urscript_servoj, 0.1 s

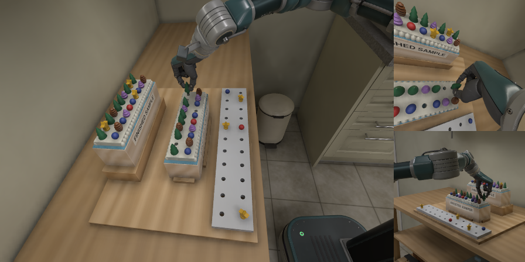R joints 109 62 -110 94 -118 74 -106, 612 -373 148, 1 -1 -100, 79 -62 1, 6, tips 15 31 124, 16 59 125, 7 44 66, -10 42 59, -21 40 54. Torso joints 667. Camera 549 146 518, 7 -66 -75, -100 1 -10
servoj([1.9091, 1.0811, -1.9205, 1.6326, -2.0508, 1.2913, -1.8466])
rq_move(240)
set_thumb([0.015, 0.031, 0.124])
set_index([0.016, 0.059, 0.125])
set_middle([0.007, 0.044, 0.066])
set_ring([-0.010, 0.042, 0.059])
set_little([-0.021, 0.040, 0.054])
set_torso([0.667])

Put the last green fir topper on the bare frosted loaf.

servoj([1.9055, 1.0817, -1.9213, 1.6326, -2.0534, 1.2876, -1.8449])
rq_move(255)
set_thumb([0.017, 0.037, 0.123])
set_index([0.016, 0.055, 0.124])
set_middle([0.007, 0.044, 0.067])
